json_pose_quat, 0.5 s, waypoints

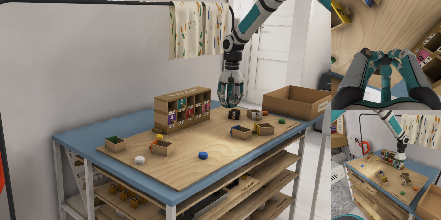R 586 -255 98, -2 5 -100, 84 -54 -4, 25, tips 0 -20 146, 20 -6 147, 13 17 149, 13 -17 93, -19 -6 149. Base. Camera 83 1043 487, 51 -80 -30, -84 -54 1
{"arm": {"position": [0.586, -0.255, 0.098], "rotation": [0.027, -0.877, -0.479, -0.003], "gripper": 0.025, "thumb": [0.000, -0.020, 0.146], "index": [0.020, -0.006, 0.147], "middle": [0.013, 0.017, 0.149], "ring": [0.013, -0.017, 0.093], "little": [-0.019, -0.006, 0.149]}, "base": [0.000, 0.000, 0.000]}

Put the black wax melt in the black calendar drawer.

{"arm": {"position": [0.587, -0.334, 0.102], "rotation": [0.026, -0.913, -0.408, -0.003], "gripper": 0.011, "thumb": [0.000, -0.020, 0.147], "index": [0.018, -0.006, 0.146], "middle": [0.007, 0.011, 0.143], "little": [-0.017, -0.006, 0.145]}}
